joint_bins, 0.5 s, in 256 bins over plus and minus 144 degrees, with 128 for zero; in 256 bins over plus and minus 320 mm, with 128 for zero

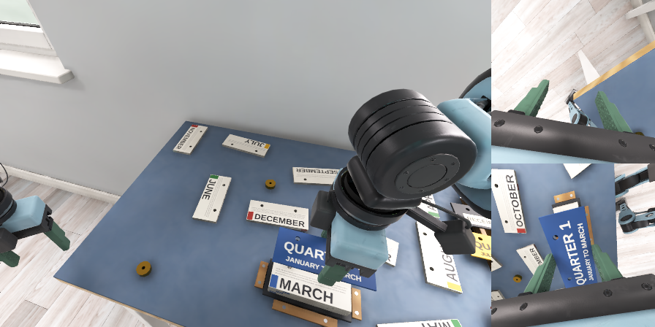R joints 129 39 -89 130 98 -88 18, 376 -121 905, 1 5 -100, -96 29 0, 58. L joints 113 77 -91 116 84 -83 -118, 433 397 800, -1 0 -100, 38 -93 0, 75. Torso joints 336. Base. Head 0 44. Camera 219 0 1240, 72 0 -69, 0 -100 0

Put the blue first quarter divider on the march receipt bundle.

127 128 127 128 127 128 128 118 128 128 128 128 128 128 128 174 128 128 128 128 128 128
